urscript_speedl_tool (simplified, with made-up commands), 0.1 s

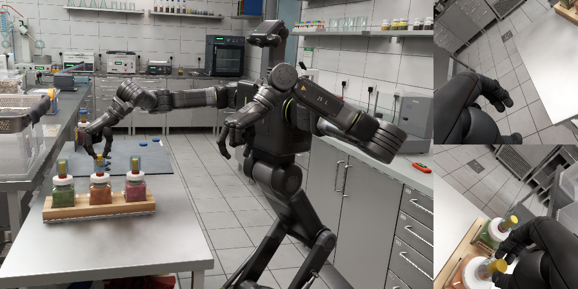R -365 379 1204, -1 100 0, -95 -1 -31, 14, tips 15 30 125, 24 59 126, 6 59 126, -10 41 61, -22 40 55. L 66 283 965, 0 100 -1, 95 0 32, 37, tips 15 -21 125, 24 -73 125, 7 -73 125, -10 -40 66, -21 -39 59. Base. Camera 585, 1 26 96, 100 -5 0

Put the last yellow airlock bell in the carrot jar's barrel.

right: speedl(in_tool([0.000, 0.000, 0.000, 0.00, 0.00, 0.00]), a=5)
right: rq_move(255)
right: set_thumb([0.001, -0.012, 0.002])
right: set_index([0.000, 0.000, 0.000])
right: set_middle([0.000, 0.000, 0.000])
right: set_ring([0.000, 0.000, 0.000])
right: set_little([0.000, 0.000, 0.000])
left: speedl(in_tool([0.000, 0.000, 0.000, 0.00, 0.00, 0.00]), a=5)
left: rq_move(156)
left: set_thumb([0.000, 0.000, 0.000])
left: set_index([0.000, 0.000, 0.000])
left: set_middle([0.000, 0.000, 0.000])
left: set_ring([0.000, 0.000, 0.000])
left: set_little([0.000, 0.000, 0.000])
set_base([0.000, 0.000, 0.00])
